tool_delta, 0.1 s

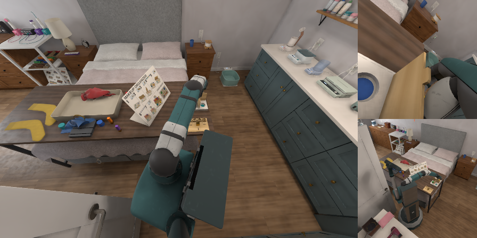R 207 782 836, 7 100 -2, 27 1 96, 51, tips 15 14 124, 21 80 126, 4 80 125. Base. Head -70 55. Camera 1648, 0 82 57, 100 0 0

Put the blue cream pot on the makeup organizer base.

R500500495500500500499t500501500i500500500m500501500 B500500500 E500500
